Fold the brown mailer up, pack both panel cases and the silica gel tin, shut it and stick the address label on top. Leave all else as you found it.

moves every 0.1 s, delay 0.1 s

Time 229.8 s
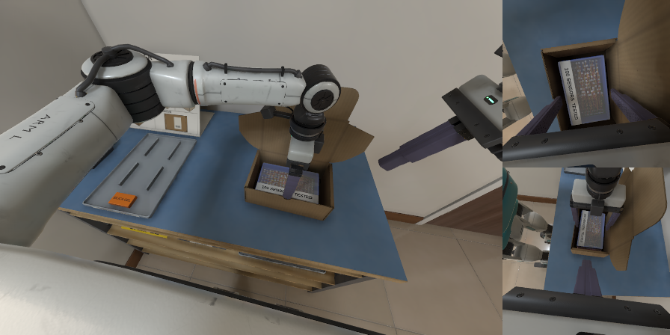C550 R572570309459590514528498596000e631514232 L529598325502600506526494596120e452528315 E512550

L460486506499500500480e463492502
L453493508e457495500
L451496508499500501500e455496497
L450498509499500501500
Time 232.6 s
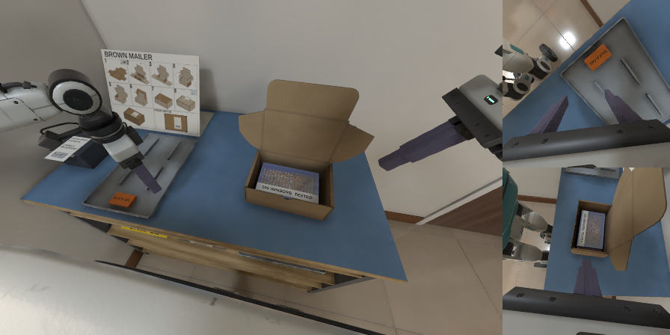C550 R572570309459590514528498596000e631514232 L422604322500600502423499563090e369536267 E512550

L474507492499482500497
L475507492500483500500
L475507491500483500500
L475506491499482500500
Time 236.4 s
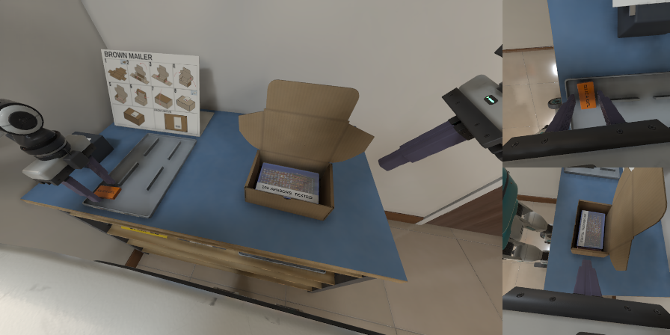C550 R572570309459590514528498596000e631514232 L385616321500600500512500599054e365537250 E512550

hold
hold
L500499500500500500480
hold
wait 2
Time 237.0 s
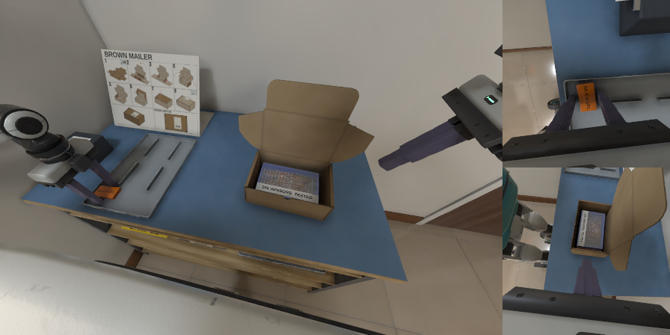C550 R572570309459590514528498596000e631514232 L385618321500600500512500599054e365537251 E512550

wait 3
L500500500500500500494
hold
hold
L502485500
L506470501501501500500
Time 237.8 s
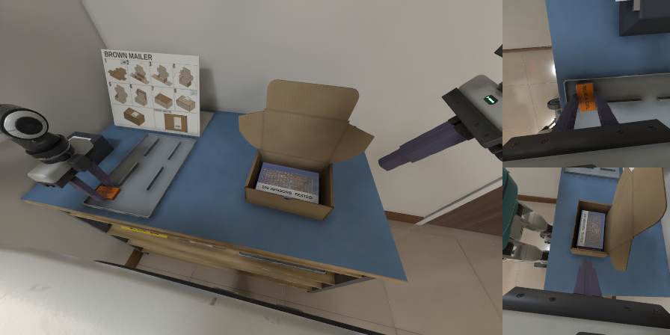C550 R572570309459590514528498596000e631514232 L385618322500600500512500599039e365537251 E512550

L516471502
L528479503500501500500
L539486505
L546490506500501499500
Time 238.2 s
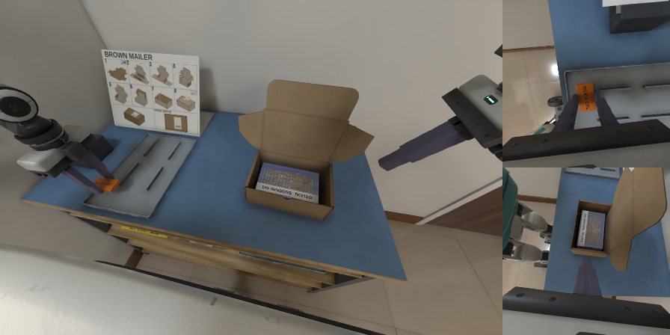C550 R572570309459590514528498596000e631514232 L394606323499600501514499599039e365536254 E512550

L550492506500502499500
L550492506
L550492506500501500500
Re500500500 L550492506500501499500e515493535
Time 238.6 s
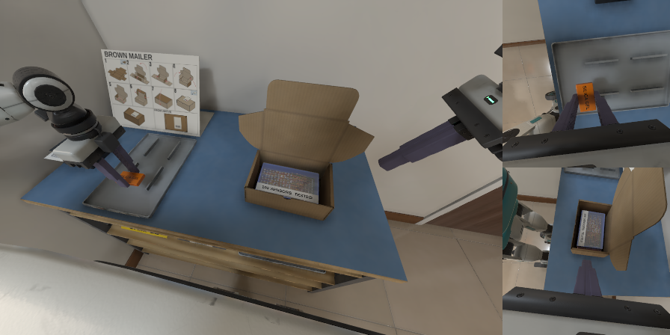C550 R572570309459590514528498596000e631514232 L414603325500600501515499599039e368536265 E512550

L550492505500501499500
L549491506501502499500
L550492506
L550492506
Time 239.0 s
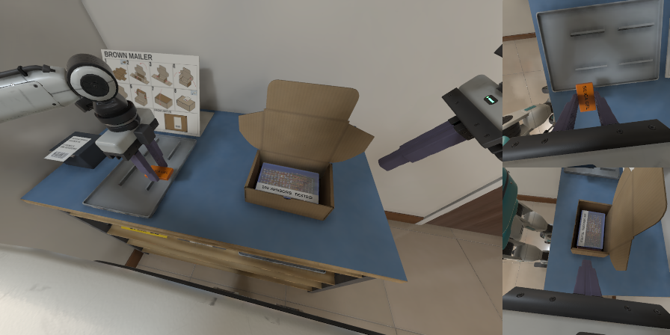C550 R572570309459590514528498596000e631513232 L439598328500600502518498598039e379533285 E512550

L550492505501501500500e530490534
L549492505501502500500
L549493504
L550495502500501499500
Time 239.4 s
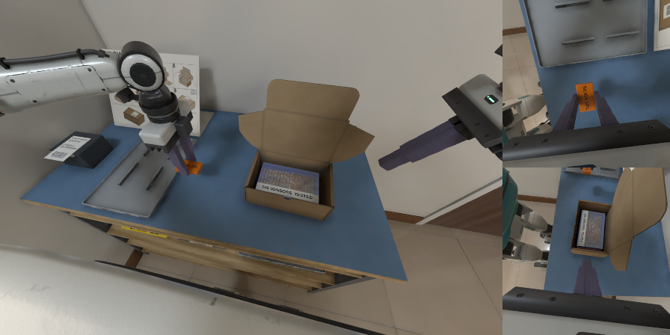C550 R572569309459590514528498596000e631513232 L461595330499600502520498598039e395529301 E512550

L550496500501502499500
L550497498501502499500
L550498496501502499500e540493518
L550499494501502499500
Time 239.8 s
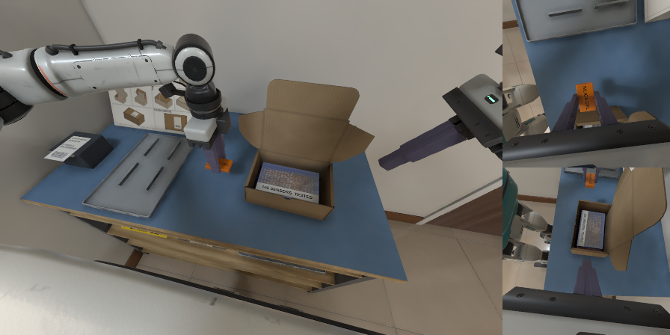C550 R572569309459590514528498596000e631513232 L484593330500600503522497598039e413527311 E512550

L551499493501502499500
L551500493501502499500
L550500494501502499500
L549502494501502499500e545498504
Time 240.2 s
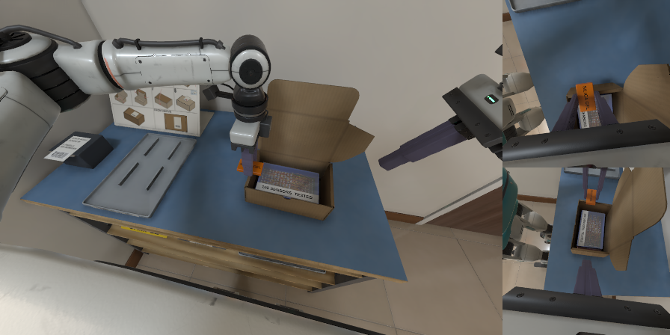C550 R572570309459590514528498596000e631513232 L506593327500600504525496597039e434526316 E512550

L544507494
L538512495
L532520496500501499500
L525525496499501500500
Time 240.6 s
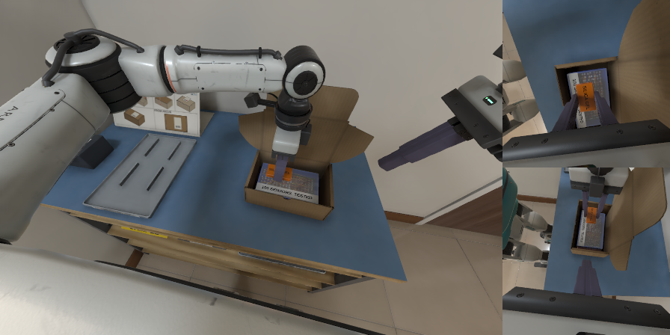C550 R572570309459590514528498596000e631514232 L525597324501600504526496596039e451529316 E512550

L513524497498500500500
L503518500498500500500
L500509501498500500500
hold
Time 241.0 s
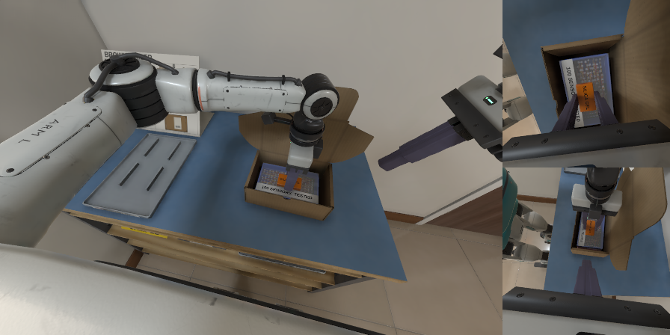C550 R572570309459590514528498596000e631514232 L530607323500600501527499596039e456534315 E512550

hold
L500501500500500500512
hold
hold
hold
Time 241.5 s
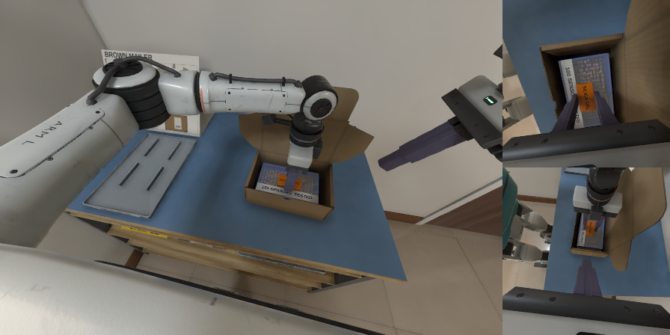C550 R572570309459590514528498596000e631514232 L530607323500600501527500596039e456534315 E512550

hold
hold
R499497501 L499496499500500499500
R492480505501500500500 L493479498500500495500
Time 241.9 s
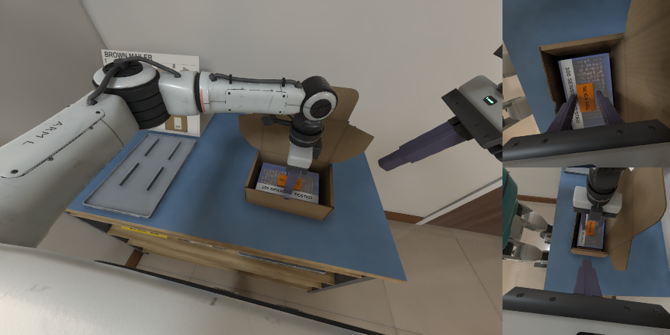C550 R572570309459590514528498596000e631513232 L530606323500600500527499596051e455534315 E512550

R484463510 L486463497499500491506e464483503
R482457517500500498500e482474522 L476465500497500488500
R484459523498500496500 L468474503495500487508
R485461528497500495500 L461483507495500486500
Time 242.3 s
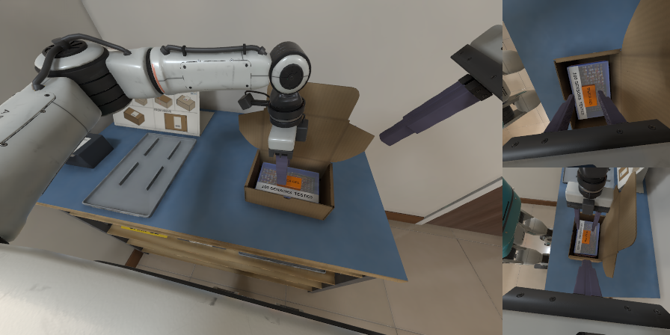C550 R565552316462591513528498596000e624503241 L520592323517598497526498596065e434529316 E512550

R484465529497499496500 L456490509495500486508
R481471529498499497500 L454491511495501486500
R476480531499500497500 L455491512494501486506
R470490532 L458491514494500485500
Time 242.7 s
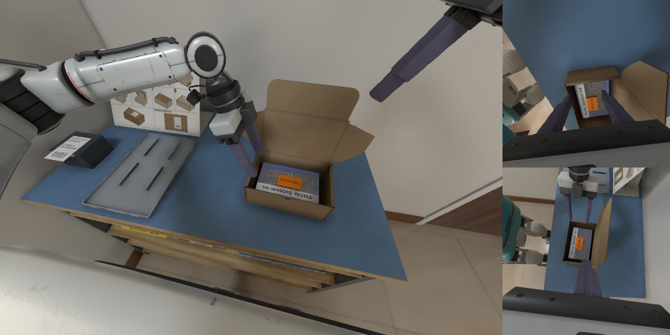C550 R558539328466594509527500596000e612496253 L503588327536593491527499596079e411534310 E512550

R464498532e464494530 L460491517495500485500e457510472
R462503532e462498529 L463491520495500484500
R464505530e463503527 L466491523495500483500
R477504519e477503516 L472491527495500483500
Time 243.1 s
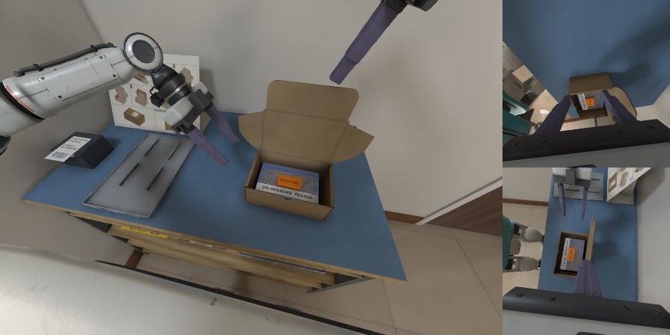C550 R540539344467594508527501596000e591494271 L484583337561578483527500596079e389541296 E512550

L478491530496500484500
L490493534497500487500
L500494539499499491500
R500500501 L511496544500498494500
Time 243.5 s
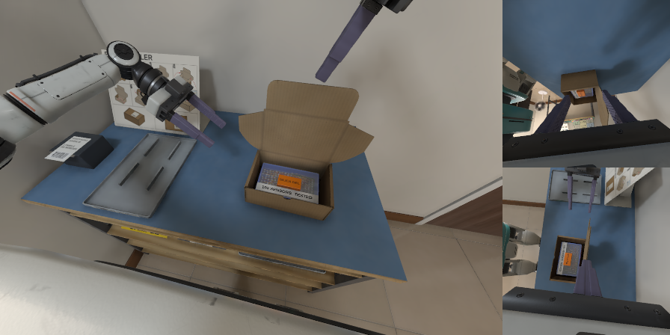C550 R539540345467594509527500596000e589494272 L478580352576562480526499597079e393546299 E512550

L519496545501497495500
L528496536501498497500e538498522
L532498524501498498500e532495518
L522499512
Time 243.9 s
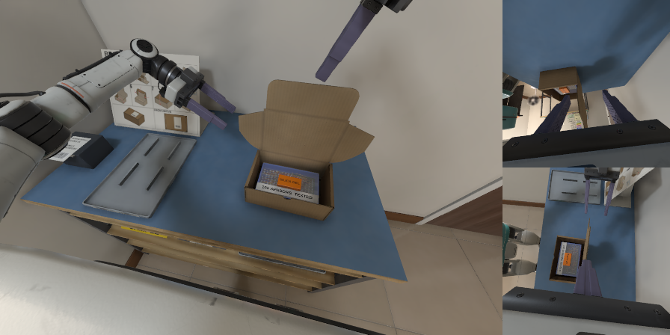C550 R539539345467594509527500596000e589494271 L487578367580558482524498597079e406546307 E512550

hold
hold
hold
L501500500
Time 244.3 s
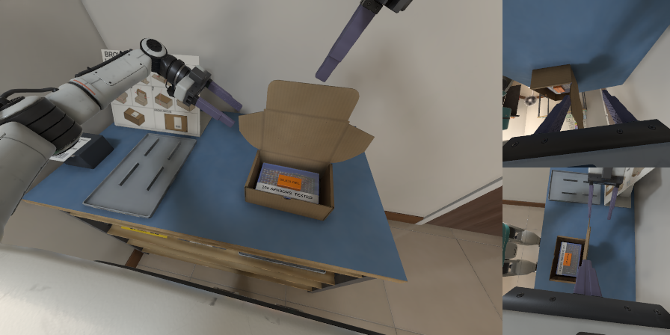C550 R539539345467594509527500596000e589494272 L490578369580558483523497597079e410545310 E512550

hold
R500499500
hold
R500499500
hold
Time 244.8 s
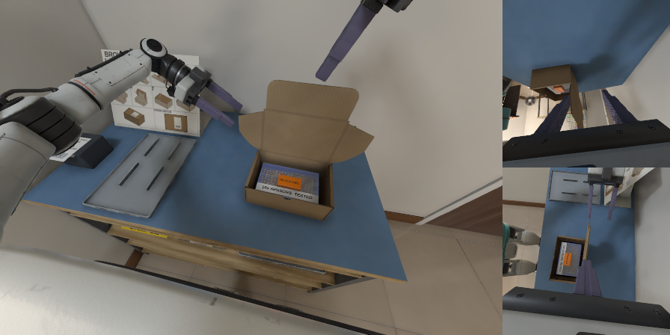C550 R539539345467594509527500596000e589494272 L490578369580558483523497597079e410545310 E512550

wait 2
R500505500
R500510499
R499508493
R497504487
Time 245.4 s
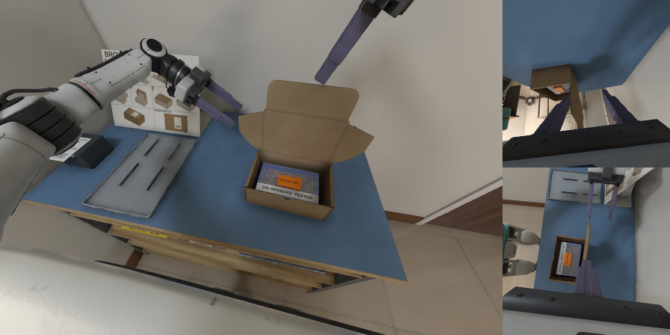C550 R539541345467594509527500596000e590495271 L490578369580558483523497597079e410545310 E512550

R495504483
R495506482
R495509481
R495513481
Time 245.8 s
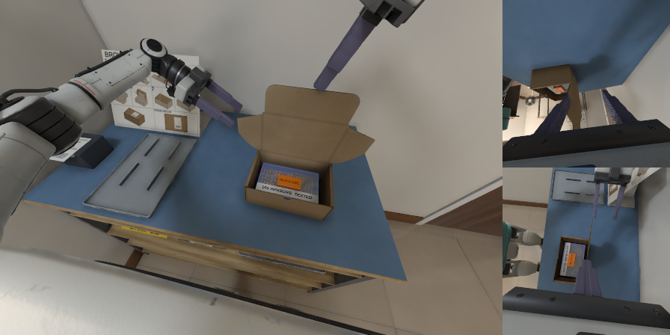C550 R537542338467594510527499596000e595493267 L490578369580558483523497597079e410545310 E512550

R495521481
R495530482
R496542486e511507496
R497545490e509508499 L500501502
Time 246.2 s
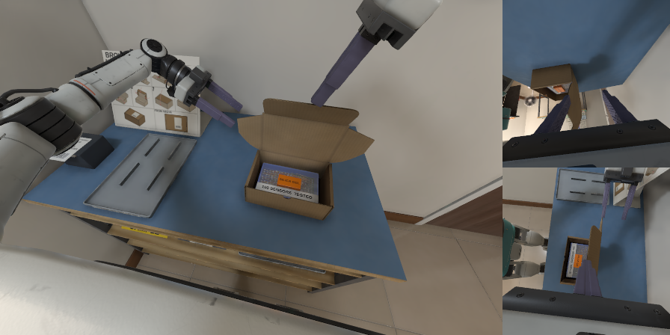C550 R534550329467594510527499596000e602494263 L490578369580558483523497597079e410545310 E512550

R498542495e507511503
R501540502e504514508
R503536511e500514511
R504526515
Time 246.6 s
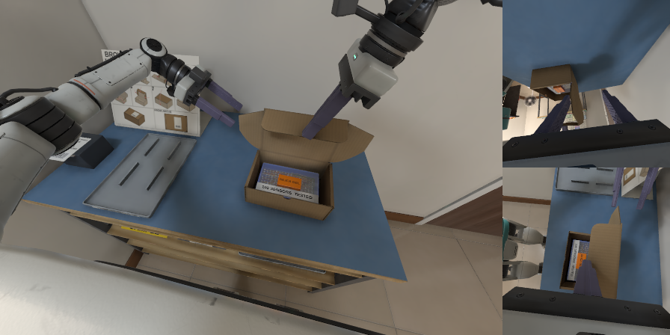C550 R534568328467594509527500596000e604499265 L490578369580558483523497597079e410545310 E512550

R501497502
R498469488
R502457487501500501500
R510461493501500502510
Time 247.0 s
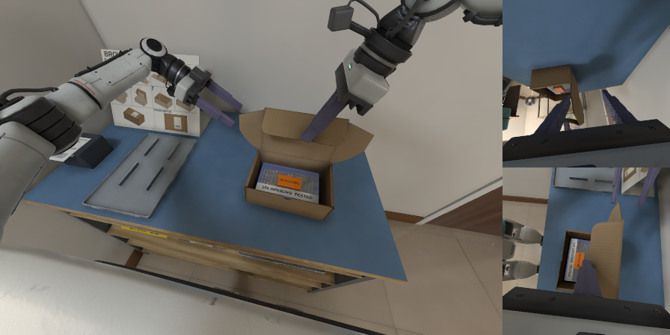C550 R534563327467594510527500596000e605497262 L490578369580558483523497597079e411545310 E512550

R527475498501500505509e518501482
R541489500501499508515e529512477
R548496500502499509500
R549499500502500509518
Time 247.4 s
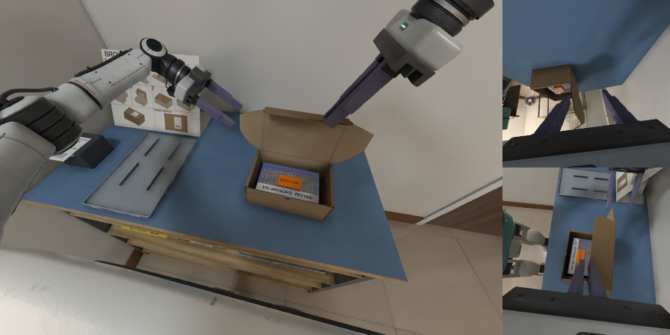C550 R548553326458590512527500596008e616501253 L490578369580558483523497597079e410545310 E512550

R546502502503500509500
R544507504503500510520
R543512506503501511500
R542517508504501512520
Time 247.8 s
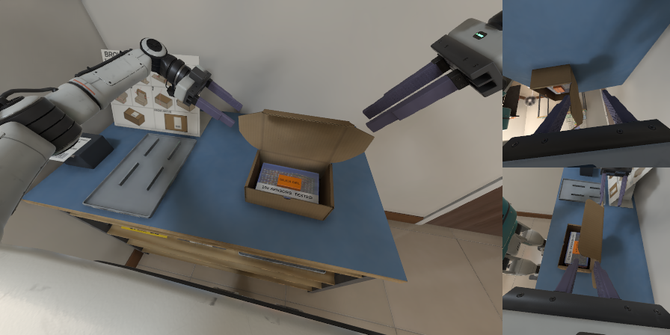C550 R568555327445582516527500596047e627513244 L490578369580558483523497597079e410545310 E512550

R540520510505501513500e511523490
R538522511505501512512
R530525515505502511500
R518529519504502511500
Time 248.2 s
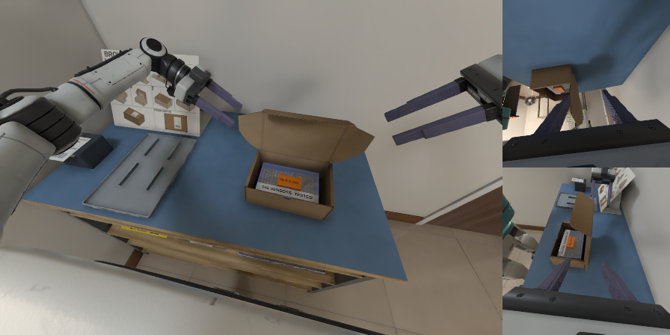C550 R586564331430568522529498596079e630523242 L490578369580558483523497597079e410545310 E512550

R504532525503501509500
R494532528503501507500
R494520518
R498506506
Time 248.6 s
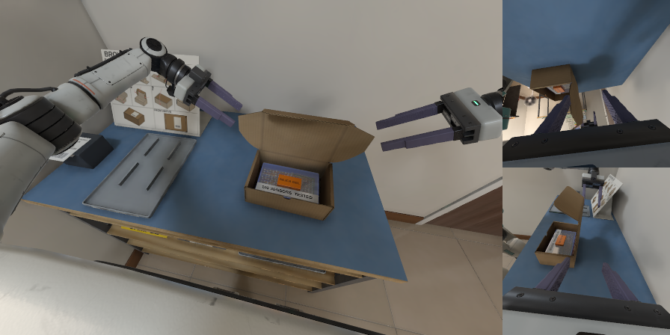C550 R587578342422557526530498595079e627531250 L490578369580558483523497597079e410545309 E512550

hold
hold
R497501502 L506500498
R493500503 L512500496
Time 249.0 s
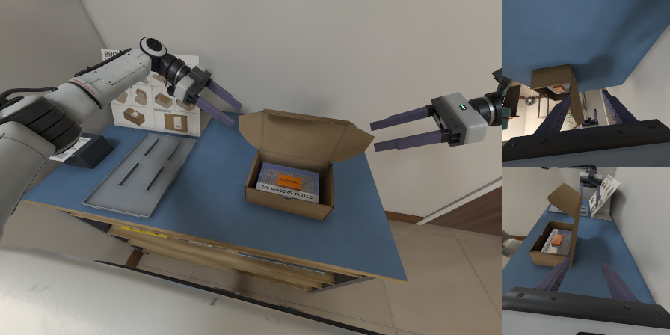C550 R587578343423557527531497595079e627531251 L491578369580558483522497597079e410545310 E512550

R492500503 L511500497
R494500502 L507500498
R495500501 L505500499
R495500500 L505500498
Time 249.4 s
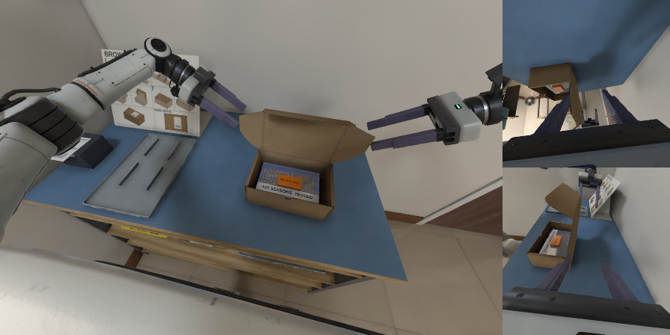C550 R585578343423558527531497595079e627531251 L494578368580558483523497597079e411545310 E512550

R494500496500500501500 L504500494
R492500491 L503500488499500499500
R489501487500500501500 L503500483
R490501483499499500500 L500502480499500500500
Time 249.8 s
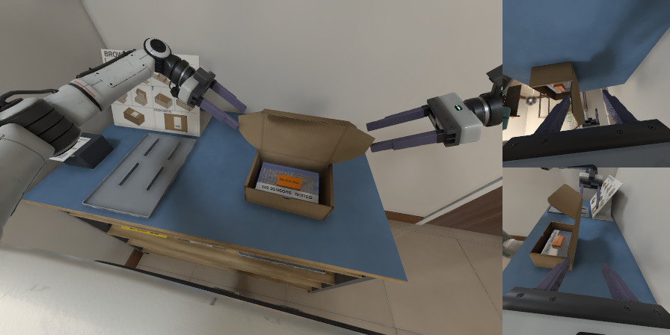C550 R582578341422557526530497595079e629531248 L494578364580557482523497597079e407547308 E512550

R485501480e507495485 L502501475499502500500
R478501480499498501500 L507501472498502500500
R473500484498498501500 L514500473498502501500e491500494
R470499490 L520499477e498498499
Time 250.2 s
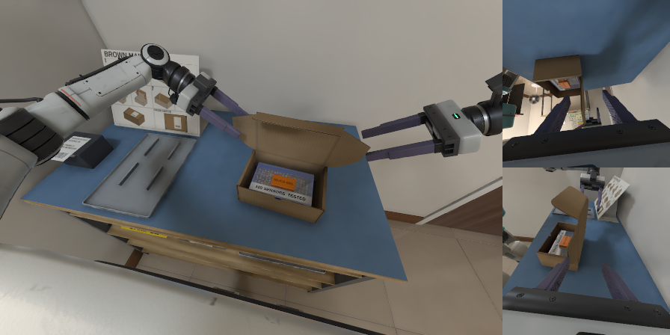C550 R575578332421557523528499596079e631530242 L497578353579557480525499597079e401548305 E512550

R469499497499499500500 L524499482e503499502
R472499502 L524499487e506499504
R482500502 L515499493
hold
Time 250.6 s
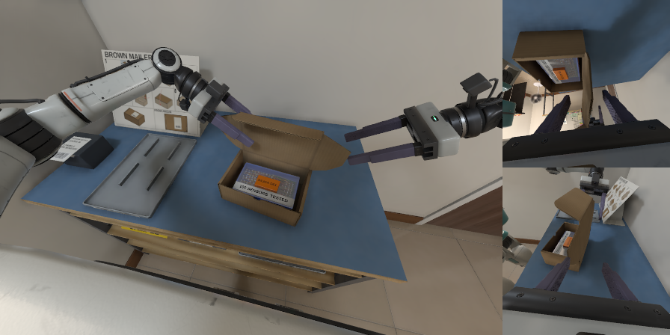C550 R563578331421558522527500596079e630529243 L506578346579558479526500597079e402547305 E512550

R500499500
hold
hold
hold
R510500506500499500500 L497499501500501500478
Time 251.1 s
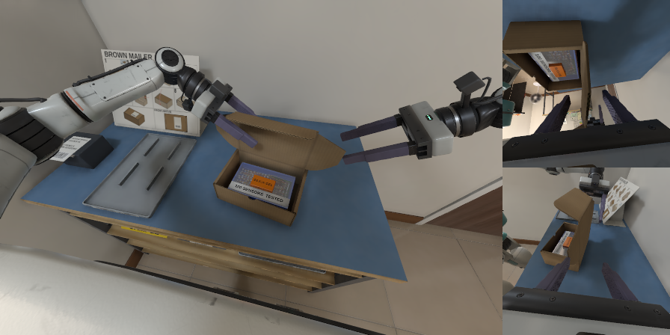C550 R562578331421558522527500596079e630529244 L507578345579558479526500596079e403547305 E512550

R520501513500498500500 L494498502500501500460
R522501515500497501500 L493497502500500500460
R522500515 L493497502500500500460
R522501514500498500500 L493497502500500500460
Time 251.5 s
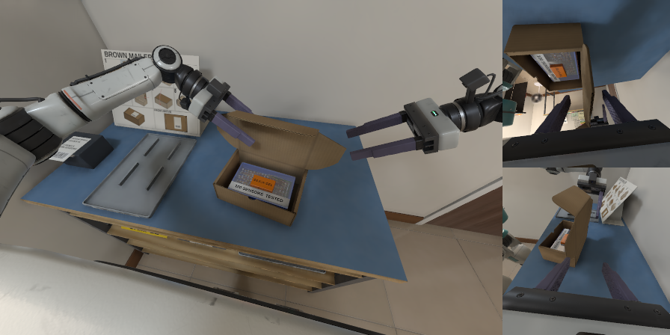C550 R570578336420557519524500597079e628530250 L505577346579558478527500596058e402547305 E512550

R521501513500497499500 L493498502500500500465
R512501509
R503500503 L499500500
hold
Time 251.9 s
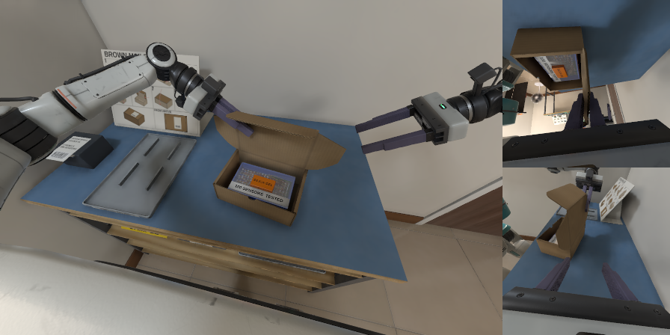C550 R577578341420557517521500598079e625531255 L502576347579558478527500596012e401547304 E512550

L500500500500500500488
L500500500
hold
hold
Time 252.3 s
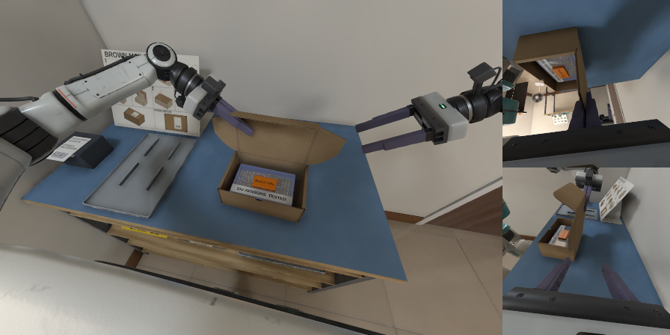C550 R577578341420557517521500598079e625531255 L502576347579558478527500596002e401547305 E512550

hold
R498500501499499501500 L503500499500499500500
R496501501498497501500 L506500497500498500500
R494502501498496500500 L508500496500497500500
R494501501498496500500 L507500496500497500500
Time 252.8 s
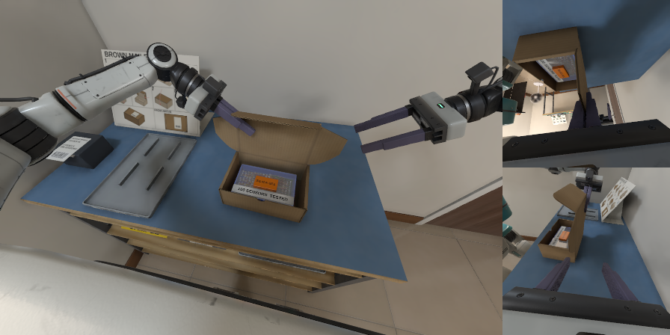C550 R576578341419557514518502598079e623532258 L504576346579558480525500597002e400547304 E512550

R495501501497496501500 L507500496500498500500
R496501501497497501500 L507500496500498500500
R497501501
L501500499
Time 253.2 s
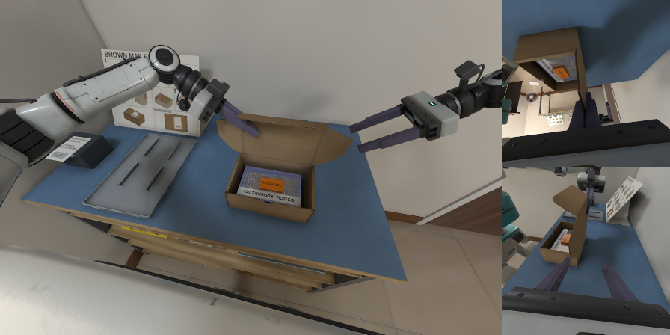C550 R574579342418557508513506599079e620532262 L507576344580558482522500598002e400547304 E512550

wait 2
L500500500500500500540
L500500500500500500540
L500500500500500500540
L500500500499500500540
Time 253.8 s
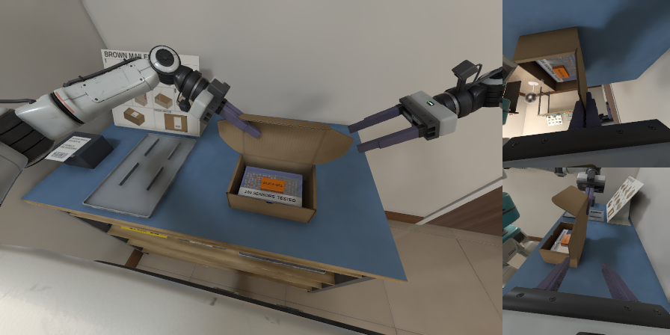C550 R573579342418557507513506599079e619533262 L507576344580558483521500598004e400547304 E512550

L500500500500500500540
L500500500500500500540
L500500500500500500537
hold
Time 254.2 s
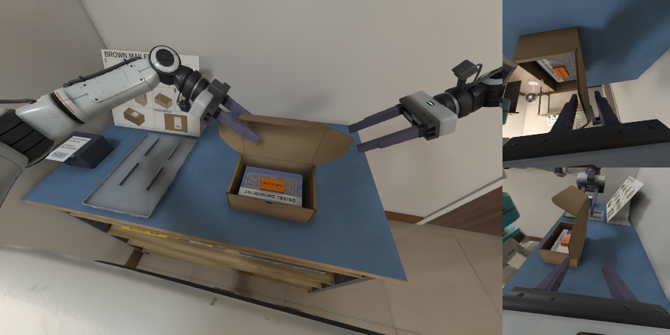C550 R573579342418557507513506599079e619533262 L507576344580558482521500598042e400547304 E512550

hold
hold
L490501502
L474501507
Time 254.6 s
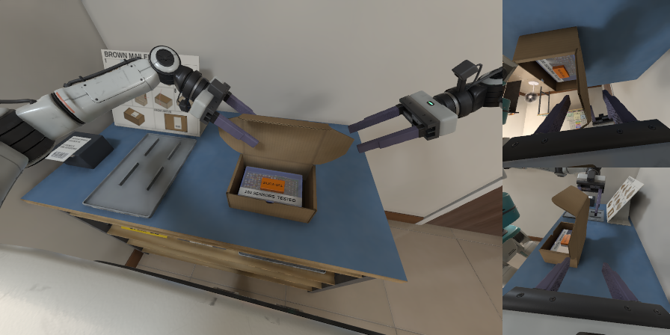C550 R573579342418557507513506599079e619533262 L507576344580558482522500598079e399547303 E512550

L462501511499501500500e487498491
L459502511e488496492
L460502511499501500500e490497493
L460502511499501500500
